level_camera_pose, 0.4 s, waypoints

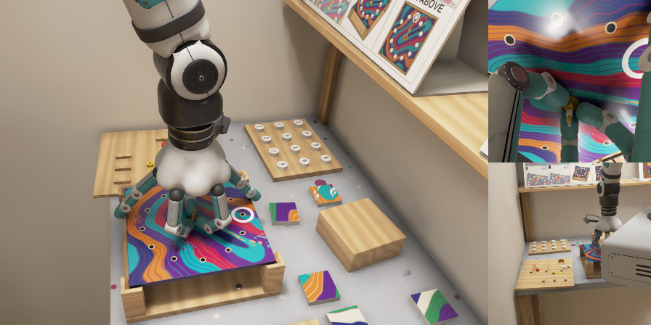R -52 445 449, 0 100 0, 25 0 -97, 13, tips 0 -15 132, 104 -34 137, 9 12 132, -9 12 132, -105 -34 136. Base. Camera 510, 3 59 80, 100 -5 0
R487611362500600500525500403013t500500500i500500500m500500500r500500500l500500500 B500500500

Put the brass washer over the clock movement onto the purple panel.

R487611362500600500525500403018t500498500i501500500m501502500r498502500
